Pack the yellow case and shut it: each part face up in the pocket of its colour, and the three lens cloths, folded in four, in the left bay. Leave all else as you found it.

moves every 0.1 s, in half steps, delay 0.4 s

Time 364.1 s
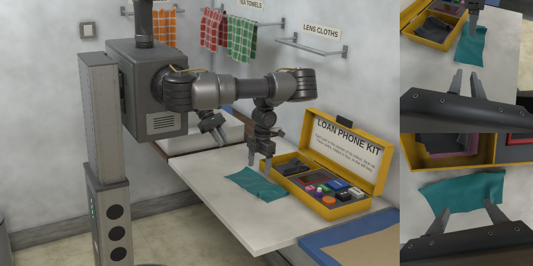C523 R556701627497600498559500420080e577600579 L524691666551570451422514438020e465623758

R498544503
R499536502501500498500
R500524500
R498512499
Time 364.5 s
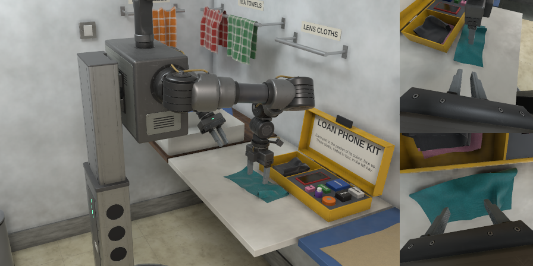C523 R555711628499600500558500418080e577607581 L524691666551570451422514438020e465624758

hold
hold
hold
R500502500502500501490
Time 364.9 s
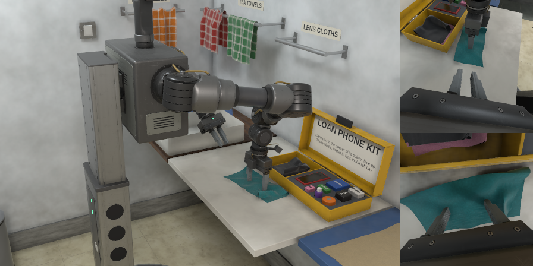C523 R555717628500600500557500418080e576613582 L524691666551570451422514438020e465624758

R500502500502500501490
R500502500500500500490
R500502500500500500490
R500502500502500501490
R500502500502500501490
R500502500500500500490
